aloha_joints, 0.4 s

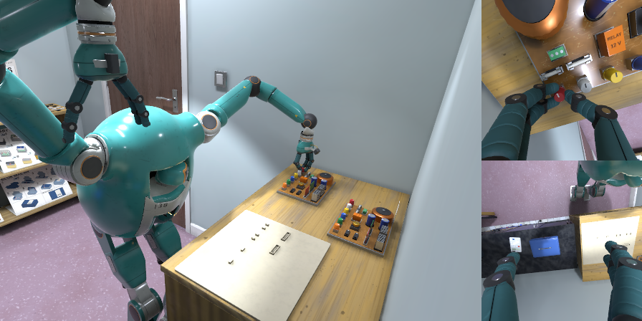R joints 29 146 29 86 -31 113 121, 329 -291 447, 0 0 -100, 0 100 0, 126, tips 0 -75 146, 12 74 147, -12 74 147. L joints 67 122 -75 93 -64 62 -125, 334 636 43, -1 3 -100, -37 -93 -3, 5, tips 0 11 145, 12 -12 145, -12 -10 145. Torso joints 402. Base. Camera 850 -575 624, -54 74 -40, 79 61 5
[1.172, 2.130, -1.314, 1.628, -1.115, 1.086, -2.186, 0.04, 0.000, 0.011, 0.145, 0.012, -0.012, 0.145, -0.012, -0.010, 0.145, 0.506, 2.556, 0.508, 1.495, -0.538, 1.977, 2.111, 1.00, 0.000, -0.075, 0.146, 0.012, 0.074, 0.147, -0.012, 0.074, 0.147, 0.402, 0.000, 0.000, 0.000]

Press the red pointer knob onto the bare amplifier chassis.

[1.172, 2.132, -1.309, 1.630, -1.110, 1.097, -2.188, 0.11, 0.000, 0.018, 0.145, 0.012, -0.017, 0.146, -0.012, -0.015, 0.146, 0.507, 2.556, 0.508, 1.493, -0.538, 1.978, 2.110, 1.00, 0.000, -0.075, 0.146, 0.012, 0.074, 0.147, -0.012, 0.074, 0.147, 0.402, 0.000, 0.000, 0.000]
